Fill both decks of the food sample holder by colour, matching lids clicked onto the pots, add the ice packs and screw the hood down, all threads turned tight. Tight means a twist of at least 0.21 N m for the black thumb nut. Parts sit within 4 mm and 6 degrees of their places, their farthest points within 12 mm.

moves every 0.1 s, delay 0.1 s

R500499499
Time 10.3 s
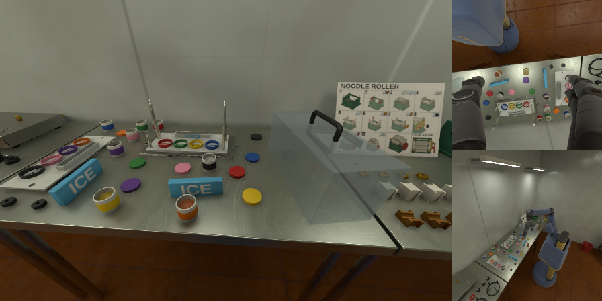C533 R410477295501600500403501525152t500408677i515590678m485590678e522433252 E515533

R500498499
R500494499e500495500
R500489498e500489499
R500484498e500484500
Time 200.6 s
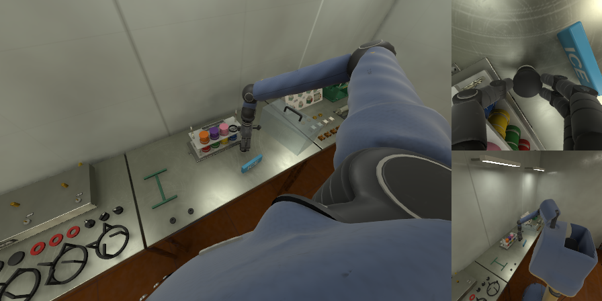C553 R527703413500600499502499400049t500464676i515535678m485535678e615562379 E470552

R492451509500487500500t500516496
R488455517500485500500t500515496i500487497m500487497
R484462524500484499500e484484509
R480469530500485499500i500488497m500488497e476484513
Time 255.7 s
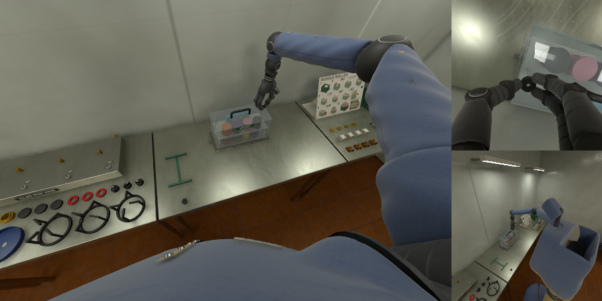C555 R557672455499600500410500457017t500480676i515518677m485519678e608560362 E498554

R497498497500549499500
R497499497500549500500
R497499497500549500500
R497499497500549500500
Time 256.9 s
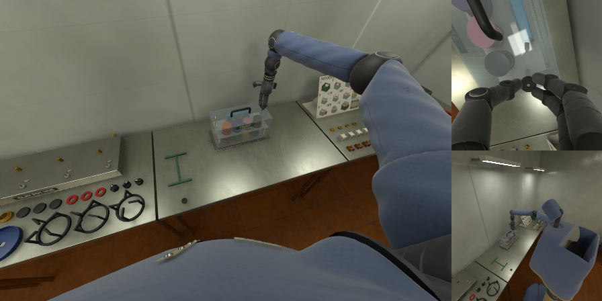C555 R557671454500600500519500598016t500481676i515519677m485520678e610569361 E498554

R498498499500526500500t500503499i500498499m500498499e493498504
Rt500499500i500501500m500501500
R499497499t500497500i500502500m500502500
Rt500497500i500503500m500503500
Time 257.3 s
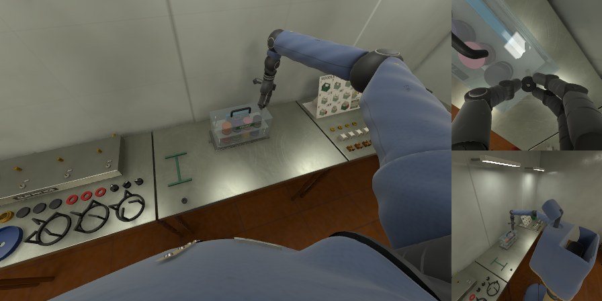C555 R556671454500600500549500587019t500479676i515520677m485521678e609568361 E498554

R499498498t500495500i500504500m500504500
Rt500493500i500507500m500507500
Rm500505500
R499497499e494496503
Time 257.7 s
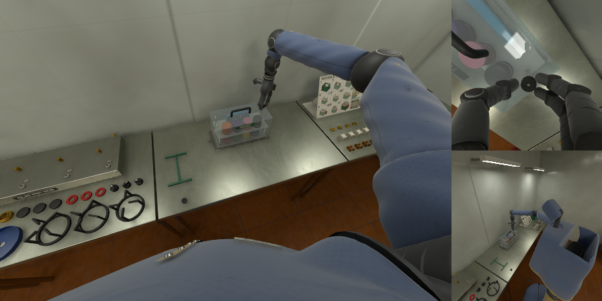C555 R556670454500600500549500587031t500473676i515526677m485527678e609568361 E498554

R499497499500497500500e494492503
R499497499500480500500i500501500e494492503
R500498498500461500500t500499501i500500501
R500498498500452500500
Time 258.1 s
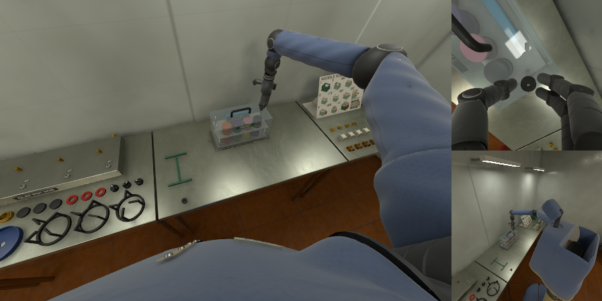C555 R556670454500600500530500595035t500471676i515528677m485529678e609565361 E498554

R500498498500451500500e495491502
R499499498500451500500
R500497500500450500500
R500498499500451500500e493490503
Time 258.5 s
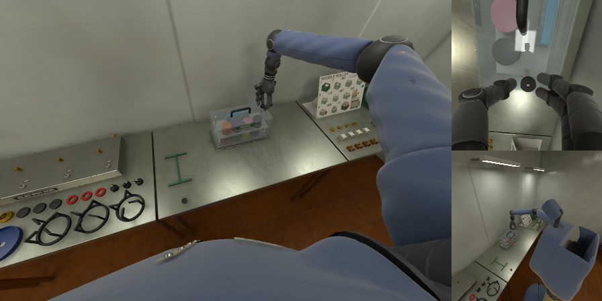C555 R557670454500600500457500590036t500470677i515528678m485529678e609560362 E498554

R500498499500451500500
R499498500500451500500
R499499499500451500500e492490504
R499498500500449500500
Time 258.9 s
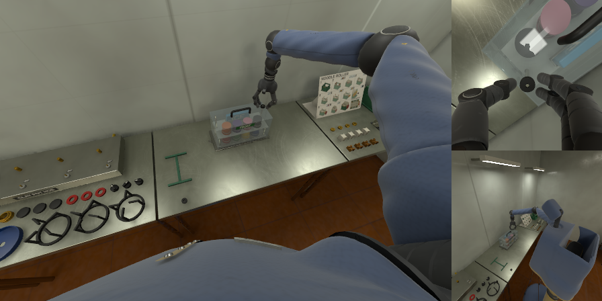C555 R557670455500600500407500537036t500470677i515528678m485529678e608555362 E498554

R499497500500449500500e490487504
R499497500500449500500
R499498499500449500500
R498499499500449500500e490489503
